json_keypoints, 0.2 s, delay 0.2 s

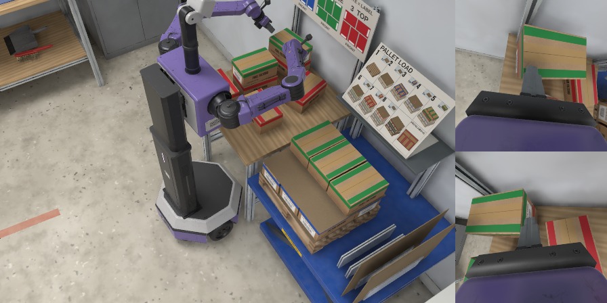R 714 -2 236, 69 27 -67, 22 -96 -17, 0. L 703 247 236, 56 -22 -80, -9 -98 20, 0. Base. Camera -598 -1204 1705, 34 50 -80, 82 -58 -2
{"right": {"points": [630.6, -34.6, 315.8, 711.6, 7.9, 237.5, 716.0, -11.4, 234.1]}, "left": {"points": [635.5, 273.3, 332.2, 702.1, 237.6, 238.4, 703.9, 257.1, 234.5]}, "base": [0.0, 0.0, 0.000]}

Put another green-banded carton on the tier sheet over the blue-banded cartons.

{"right": {"points": [675.9, -15.2, 308.6, 763.5, 28.5, 238.5, 768.4, 9.4, 235.5]}, "left": {"points": [679.8, 295.8, 328.7, 752.3, 261.1, 239.1, 754.3, 281.1, 235.3]}}
